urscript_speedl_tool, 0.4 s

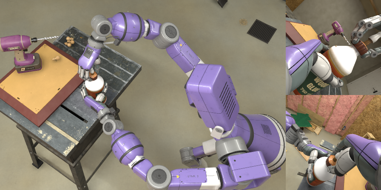R -178 1217 782, 6 99 -8, -64 -2 -77, 27, tips 14 27 124, 20 69 125, 4 68 125, -12 63 122. L -177 1308 793, 9 0 100, 100 -1 -9, 67, tips 15 -3 125, 20 -85 125, 3 -85 126, -13 -86 122. Camera 2325, 2 87 49, 100 -2 0

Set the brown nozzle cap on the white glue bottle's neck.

speedl(in_tool([0.004, 0.002, 0.003, -0.16, -0.06, 1.95]), a=5) # right
rq_move(222) # right
set_thumb([0.000, 0.003, -0.002]) # right
set_index([0.000, 0.000, 0.000]) # right
set_middle([0.000, 0.000, 0.000]) # right
set_ring([0.000, 0.000, 0.000]) # right
speedl(in_tool([-0.001, -0.012, -0.005, 0.79, -0.02, 0.00]), a=5) # left
rq_move(116) # left
set_thumb([0.000, 0.000, 0.000]) # left
set_index([0.000, 0.000, 0.000]) # left
set_middle([0.000, 0.000, 0.000]) # left
set_ring([0.000, 0.000, 0.000]) # left
